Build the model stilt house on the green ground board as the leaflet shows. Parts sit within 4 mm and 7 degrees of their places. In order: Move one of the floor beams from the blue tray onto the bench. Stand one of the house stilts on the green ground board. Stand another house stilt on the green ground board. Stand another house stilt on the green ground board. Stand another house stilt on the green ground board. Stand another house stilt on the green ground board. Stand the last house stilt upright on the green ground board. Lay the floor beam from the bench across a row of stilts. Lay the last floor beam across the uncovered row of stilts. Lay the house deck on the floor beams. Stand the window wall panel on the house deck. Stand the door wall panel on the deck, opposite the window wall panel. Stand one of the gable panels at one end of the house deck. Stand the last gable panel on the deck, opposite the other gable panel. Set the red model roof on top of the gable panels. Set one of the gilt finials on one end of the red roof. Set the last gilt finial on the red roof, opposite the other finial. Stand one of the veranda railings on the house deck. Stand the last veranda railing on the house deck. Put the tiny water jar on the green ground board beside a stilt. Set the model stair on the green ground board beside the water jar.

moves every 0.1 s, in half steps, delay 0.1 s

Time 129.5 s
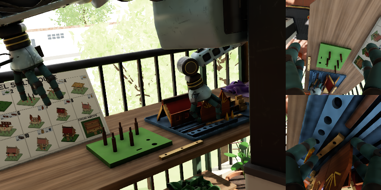C514 R555593508534593511414526544060t519462631i519538631m481538631r481462631e604508508 L427540426514598516426500567112t519566631i519434631m481434631r481566631e434493342

hold
hold
hold
R502500499
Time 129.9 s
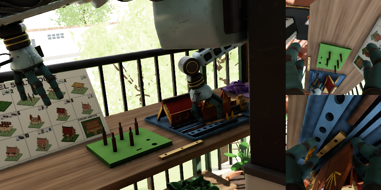C514 R556593509534593511414526544060t519462631i519538631m481538631r481462631e605507508 L427540426514598516426500567112t519566631i519434631m481434631r481566631e434493342

hold
R502498499
R502486499
R502468499
R502436499500498500500
R499408498501494502500t500494500i500506500m500506500r500494500
R492396494504484502500t500487500i500513500m500513500r500487500e517456512
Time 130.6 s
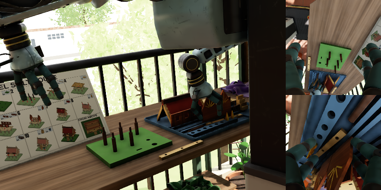C514 R555589509534593512414526544060t519462631i519538631m481538631r481462631e606505509 L427540426514598516426500567112t519566631i519434631m481434631r481566631e434493342

R484402487507470505500
R471428480508448509500
R460456474509430514500
R449480470510412518500r500498500
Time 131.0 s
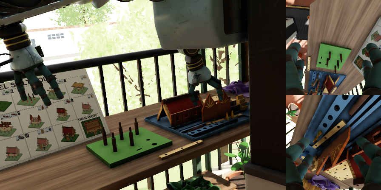C514 R553574508529594519408522532084t519450631i519550631m481549631r481451631e609499510 L427540426514598516426500567112t519566631i519434631m481434631r481566631e434493342

R442492471508404522500
R437504472505400525500
R439516473502404524500
R451540473501416523500
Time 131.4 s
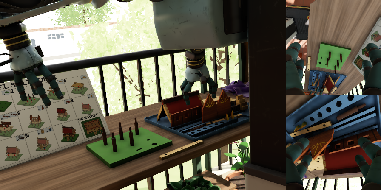C514 R544572504506595531402511486085t519449631i519551631m481551631r481449631e610499509 L427540426514598516426500567112t519566631i519434631m481434631r481566631e434493342

R465562474500432518500
R482582481499454514500
R491588486499472508500
R496578493
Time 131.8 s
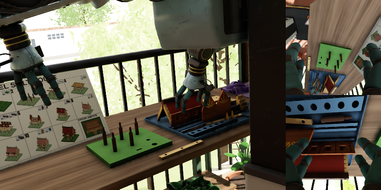C514 R536580501484594530414502448085t519449631i519551631m481551631r481449631e612500508 L427540426514598516426500567112t519566631i519434631m481434631r481566631e434493342

R499560496
R502536499
hold
hold
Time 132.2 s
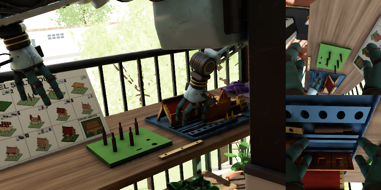C514 R535591500481594529418500443085t519449631i519551631m481551631r481449631e610504507 L427540426514598516426500567112t519566631i519434631m481434631r481566631e434493342

R503502497
hold
hold
R502506499
R502514499
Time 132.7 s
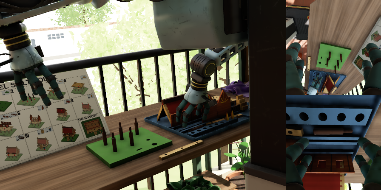C514 R536592500481594529418500443085t519449631i519551631m481551631r481449631e610504507 L427540426514598516426500567112t519566631i519434631m481434631r481566631e434493342

R502522499
R502526499
R502526499e488508502
R502524499
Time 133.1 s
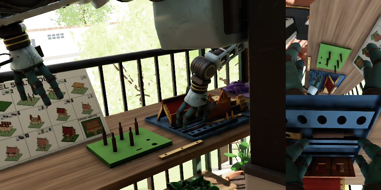C514 R536595500481594529418500443085t519449631i519551631m481551631r481449631e609506507 L427540426514598516426500567112t519566631i519434631m481434631r481566631e434493342

R502518499
R502514499
hold
R502504499
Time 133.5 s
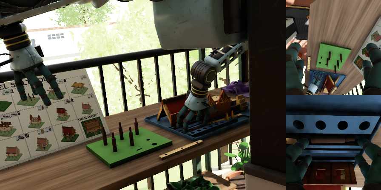C514 R536598500481594529418500443085t519449631i519551631m481551631r481449631e608507507 L427540426514598516426500567112t519566631i519434631m481434631r481566631e434493342

R502502499
hold
Rt500505500i500496500m500495500r500504500
hold
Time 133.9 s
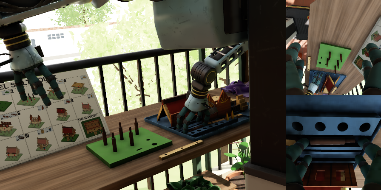C514 R536599500481594528418500443085t519449631i519551631m481551631r481449631e608507507 L427540426514598516426500567112t519566631i519434631m481434631r481566631e434493342

Rt500505500i500496500r500504500
Rt500505500i500495500m500495500r500505500
Ri500495500
Rt500501500i500499500m500499500r500501500
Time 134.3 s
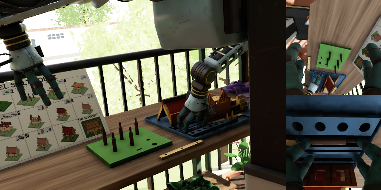C514 R536598500481594528418500443078t519455631i519548631m481545631r481454631e608507507 L427540426514598516426500567112t519566631i519434631m481434631r481566631e434493343

Rt500504500i500493500m500495500r500505500
Rt500508500i500487501m500489500r500511500
Rt500511500i500483500m500485499r500515499
Ri500483500
Rt500512499m500492499r500508499
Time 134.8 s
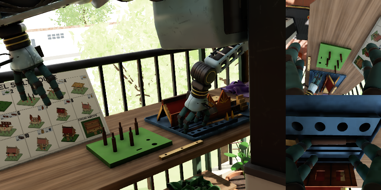C514 R536598500481594528418500443075t519456631i519547631m481536631r481463631e608507507 L427540426514598516426500567112t519566631i519434631m481434631r481566631e434493343

Rt500509500i500487500m500499500r500500501
Rt500507500i500489500m500504501r500496501
Rt500505500i500491500m500507501r500493501
Ri500492500m500507500r500493500
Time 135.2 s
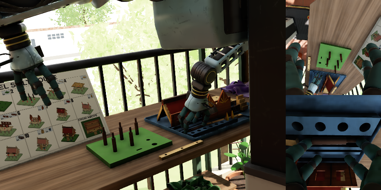C514 R536598500481594528418500443075t519457631i519547631m481530631r481468631e608507507 L427540426514598516426500567112t519566631i519434631m481434631r481566631e434493343

Rt500504500i500493500m500506500r500494500
hold
Rt500503500i500494500m500503500r500497500
Rm500503500r500497500
